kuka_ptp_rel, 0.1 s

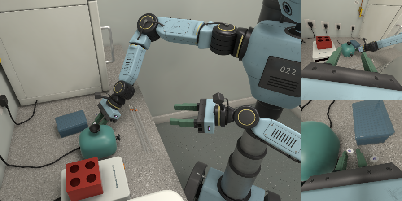R joints 87 94 -127 98 -164 28 -88, 377 -638 17, 61 -36 -70, -50 -87 1, 28. L joints 65 2 -80 100 -153 29 -141, 371 -274 253, 24 -95 -18, -97 -25 -1, 61. Torso joints 385. Camera 891 -82 770, -67 -37 -64, -48 88 0

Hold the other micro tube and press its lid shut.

R: PTP_REL {A1 0.01, A2 0.63, A3 0.39, A4 0.78, A5 0.35, A6 0.39, A7 -0.75}
